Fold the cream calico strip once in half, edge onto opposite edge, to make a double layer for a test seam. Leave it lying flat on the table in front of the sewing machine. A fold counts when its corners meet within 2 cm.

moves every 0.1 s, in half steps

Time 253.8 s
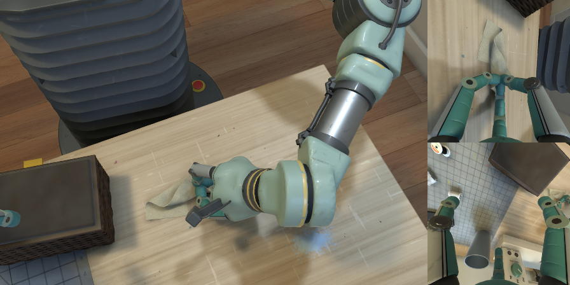C564 R433613263500600500597500523142t500418647i571541647m429541647e376567303 L490666312444577532434436538000t500509644i507500642m493499642e551609357

L504448508
L506446508
L510440513
L514434517
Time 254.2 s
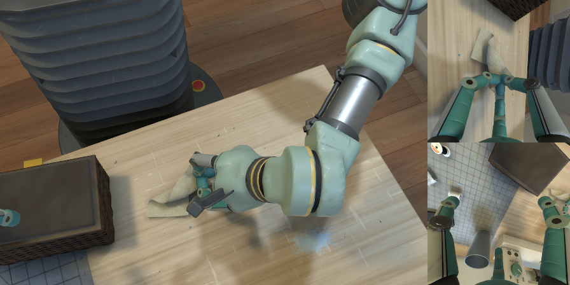C564 R433613263500600500597500523142t500418647i571541647m429541647e376567303 L491658313444577532434436538000t500509644i507500642m493499642e553605358

L521416522
L527402527500502500500
L530394533
L535398537
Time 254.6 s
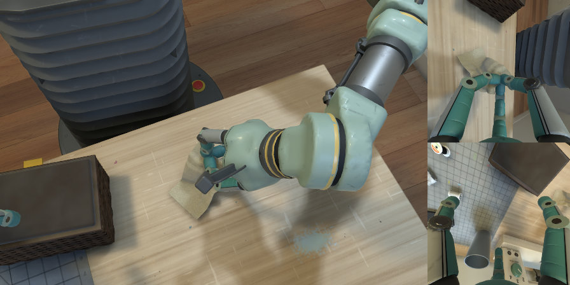C564 R433613263500600500597500523142t500418647i571541647m429541647e376567303 L495644316445577532434436539000t500509644i507500642m493499642e559597361

L541416544
L548434548
L544456547
L538472539
